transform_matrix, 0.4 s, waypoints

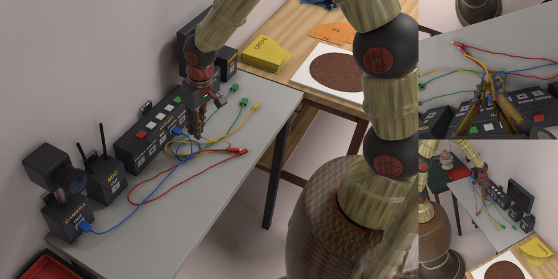R 535 -18 97, 8 -3 -100, 20 98 -1, 11. Base. Camera 49 683 910, 38 -60 -71, -85 -53 0
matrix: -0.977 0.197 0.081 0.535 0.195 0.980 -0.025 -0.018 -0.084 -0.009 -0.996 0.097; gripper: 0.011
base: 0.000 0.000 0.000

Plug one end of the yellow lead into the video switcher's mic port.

matrix: -0.997 0.002 0.082 0.574 0.002 1.000 -0.004 0.025 -0.082 -0.003 -0.997 0.058; gripper: 0.000
